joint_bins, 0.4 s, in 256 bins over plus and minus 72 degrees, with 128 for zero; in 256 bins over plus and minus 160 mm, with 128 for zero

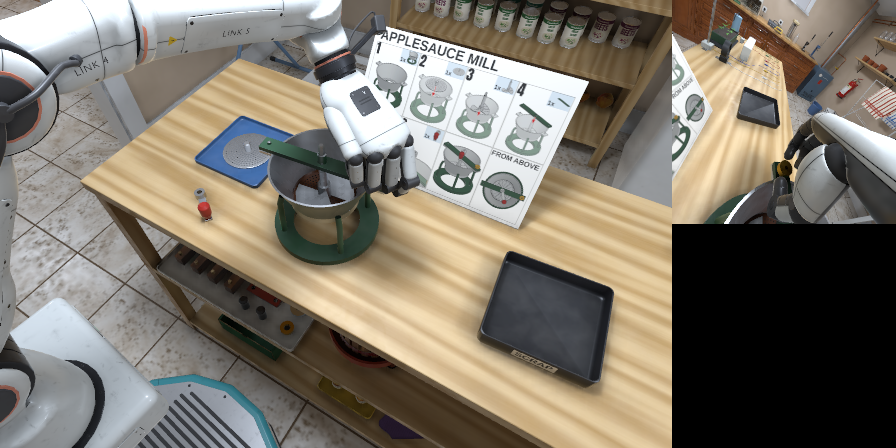R joints 4 29 78 -70 100 80, 652 -193 179, -1 -4 -100, -28 -96 4, 19, tips 24 38 154, 24 96 157, 9 62 106, -14 57 94, -30 56 85. Torso joints 462. Base. Camera 212 -464 729, 46 40 -79, 62 -79 -3

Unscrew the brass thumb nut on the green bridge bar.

128 125 132 130 122 126 8 128 135 128 129 122 128 128 128 128 128 128 128 128 128 128 128 128 128 128
